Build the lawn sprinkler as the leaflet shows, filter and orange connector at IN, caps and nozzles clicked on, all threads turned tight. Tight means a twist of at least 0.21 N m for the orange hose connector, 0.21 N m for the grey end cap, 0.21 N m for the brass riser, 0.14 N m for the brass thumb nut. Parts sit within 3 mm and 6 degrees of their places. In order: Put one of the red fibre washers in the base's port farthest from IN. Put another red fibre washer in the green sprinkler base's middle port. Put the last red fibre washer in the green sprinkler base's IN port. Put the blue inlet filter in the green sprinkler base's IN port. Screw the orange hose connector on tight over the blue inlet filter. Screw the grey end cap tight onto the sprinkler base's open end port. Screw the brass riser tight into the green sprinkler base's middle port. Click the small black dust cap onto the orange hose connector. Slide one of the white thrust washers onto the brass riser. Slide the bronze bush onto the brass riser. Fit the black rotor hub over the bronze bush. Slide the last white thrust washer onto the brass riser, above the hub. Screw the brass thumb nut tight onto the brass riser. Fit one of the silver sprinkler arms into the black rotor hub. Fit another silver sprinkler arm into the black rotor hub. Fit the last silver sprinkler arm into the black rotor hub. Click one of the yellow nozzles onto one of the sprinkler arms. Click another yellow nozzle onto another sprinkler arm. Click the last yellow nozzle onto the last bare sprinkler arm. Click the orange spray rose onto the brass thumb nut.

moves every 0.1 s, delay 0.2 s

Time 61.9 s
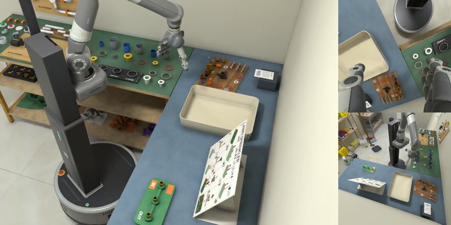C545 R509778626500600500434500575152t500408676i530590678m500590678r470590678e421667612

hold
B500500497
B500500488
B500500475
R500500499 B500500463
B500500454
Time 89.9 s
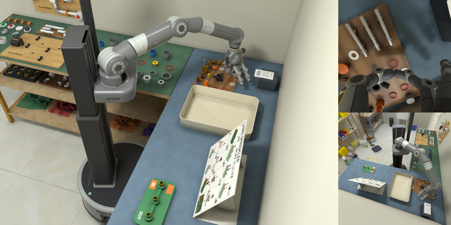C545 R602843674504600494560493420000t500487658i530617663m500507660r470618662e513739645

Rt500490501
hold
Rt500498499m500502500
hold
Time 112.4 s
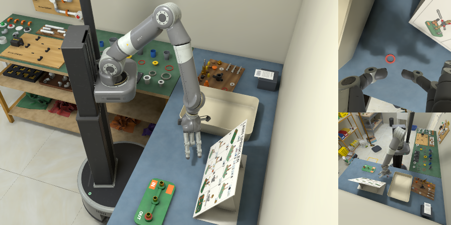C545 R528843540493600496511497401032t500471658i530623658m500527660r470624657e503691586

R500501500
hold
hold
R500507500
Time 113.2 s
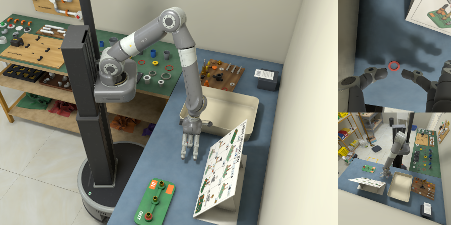C545 R529850542491600497494497400032t500471658i530623658m500527660r470624657e508697587

R500505500
R500501500
hold
Rt500505500m500496500
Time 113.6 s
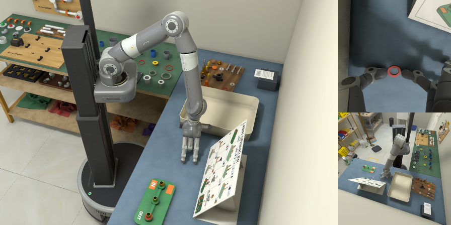C545 R529855542491600497495497400032t500471658i530623658m500527660r470624657e510700586

Rm500495500
Rt500505500
Rt500504500m500495500
Rt500500499m500498499r500499500
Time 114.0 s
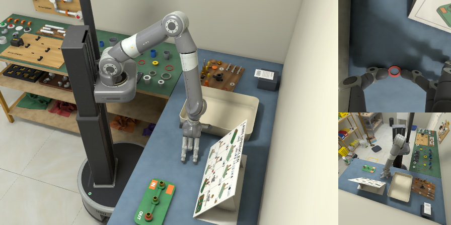C545 R529855542491600497494497400026t500474658i530623658m500524660r470624657e510700585

Rt500501498i500497502m500495497r500494505
Ri500493506r500493506
R500499500t500503499i500492507m500494498r500492506
R500497500i500494504r500492506
R500494500t500504499i500495504m500495499r500492506
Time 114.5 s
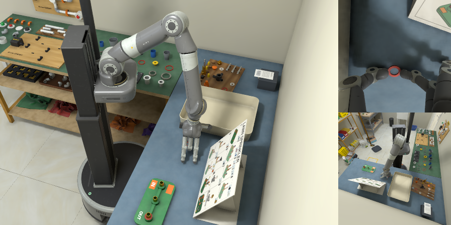C545 R529855542491600497494497400026t500473658i530619662m500523660r470620661e510700585

R500490500i500496503m500495498r500492505
R500486500i500494504r500492505
R500485500i500498501r500492505
R499490500r500493504
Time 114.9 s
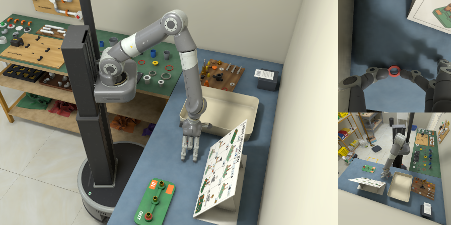C545 R529852542491600497494497400026t500474658i530613667m500523660r470611668e509698587

hold
hold
hold
R499494496500496500500
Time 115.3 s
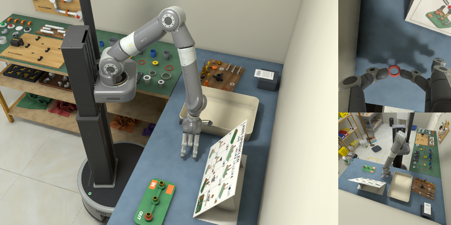C545 R528848542491600497494497400026t500474658i530606672m500523660r470602673e507695588

R496488490500492500500
R488483474500485500500
R480481459501478499500
R476482448501474499500
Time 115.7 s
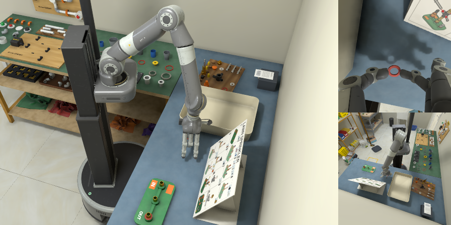C545 R527845539492600496504497400026t500474658i530606672m500523660r470601673e505693587

R474485444501472500500
R474488445501472500500
R474491444500472500500
R473492443499472500500
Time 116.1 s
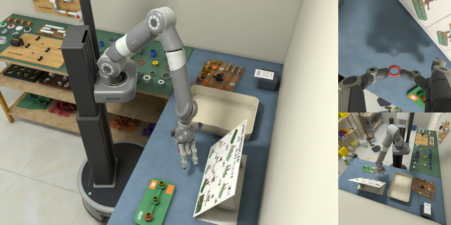C545 R516837516494600495543498410026t500474658i530606672m500523660r470601673e495687571

R474494443499473500500
R474495443500477500500
R473497443500482500500
R473499443499490500500
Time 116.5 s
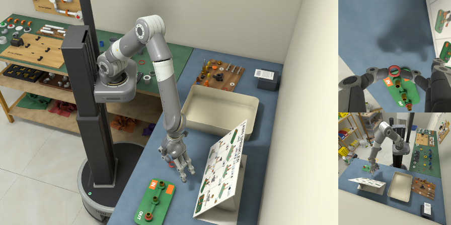C545 R504834491497600493576498435026t500474658i530606672m500523660r470601673e484686553

R474501444
R476505446
R478510452
R485512468500500499500
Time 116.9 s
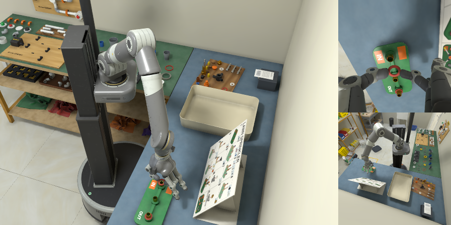C545 R492834466498600493584498445026t500474658i530606672m500523660r470601673e475692537

R492511484
R497506495
hold
hold
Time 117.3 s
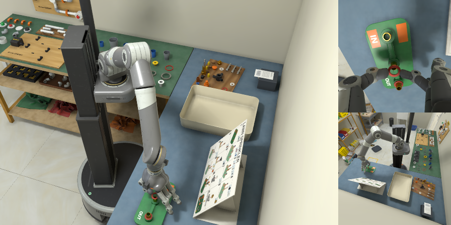C545 R486839454499600493584498445026t500474658i530606672m500523660r470601673e471700527

hold
hold
R500504501
R500509501
R500512501
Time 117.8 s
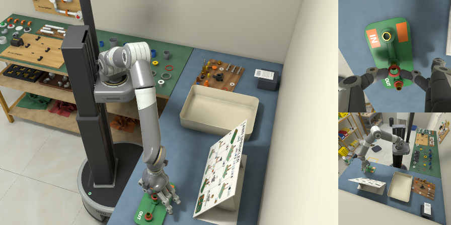C545 R486839454499600493584497445026t500474658i530606672m500523660r470601673e471700526

R501512500
R500513500
R500513500
R500508500
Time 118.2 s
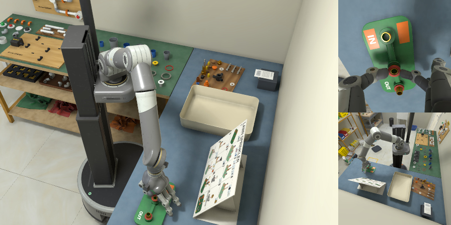C545 R487844454499600493584497445026t500474658i530606672m500523660r470601673e472703525

hold
hold
Rt500503499i500504497m500496499r500499501
Rt500501500i500502499m500499500r500499500
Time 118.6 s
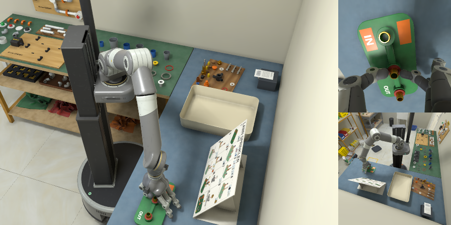C545 R487847454499600493584497445026t500474658i530606672m500523660r470601673e472705523

Rt500499500i500501500m500501500r500500499
Rt500497500m500502500r500501500
Rt500496500m500504500
Rt500497500i500507495m500504500r500509495
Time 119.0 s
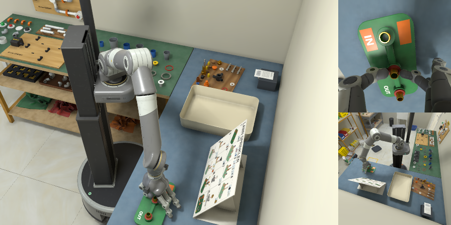C545 R487847454499600493584497445026t500474658i530606672m500523661r470600673e472705523

Ri500513491r500515490
Ri500512491r500516489
Ri500511491r500514490
Ri500508493r500510493
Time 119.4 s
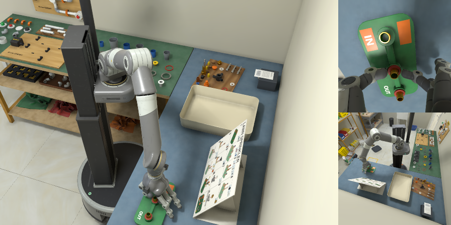C545 R487847454499600493584497445033t500471658i530611668m500527661r470608669e472705523

R500498500r500506495
R501492503t500501500i500504497r500503497
R504485508r500502498
R512477522i500501499r500505496
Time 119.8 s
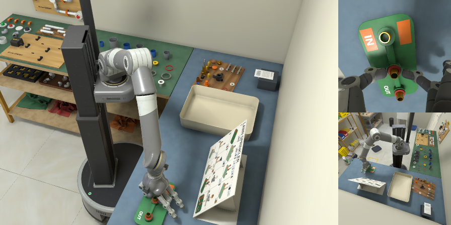C545 R487847454499600493584497445034t500470658i530622659m500527661r470623658e472705523

R520472537
R525473548r500503497
R526478552501499500500
R526483553
